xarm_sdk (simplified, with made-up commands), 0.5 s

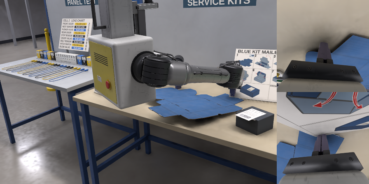R 691 -11 837, 23 15 -96, 52 -86 -1, 0. L 542 321 821, -1 0 -100, 8 -100 0, 0. Base. Camera -487 -1093 1416, 43 84 -33, 88 -48 -7
right.set_servo_cartesian([690.6, -11.0, 836.7, -179.4, -16.0, 31.0])
right.set_gripper_position(2)
left.set_servo_cartesian([542.0, 320.6, 820.6, -179.8, 0.6, 4.8])
left.set_gripper_position(0)
base.move(0.0, 0.0, 0.0)

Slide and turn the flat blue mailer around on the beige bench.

right.set_servo_cartesian([695.0, -11.3, 835.9, -179.7, -16.3, 30.7])
right.set_gripper_position(45)
left.set_servo_cartesian([540.7, 320.2, 872.3, -180.6, 1.0, -9.2])
left.set_gripper_position(145)
